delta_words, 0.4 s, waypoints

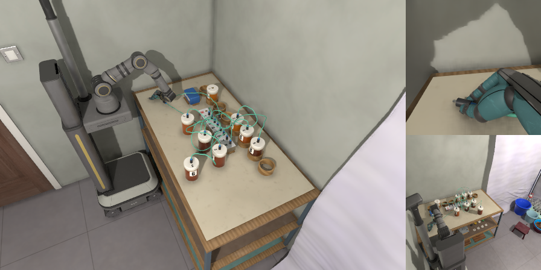R -363 1167 1459, -75 66 4, 0 -7 100, 1, tips 15 31 105, 13 50 107, 5 38 53. Base. Camera 1187, 0 73 68, 100 0 0

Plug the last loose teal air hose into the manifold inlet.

R right 6 up 70 away 4 tipaway 2 tipright 1 close 1t500517493i505475490m500500499 B500500500
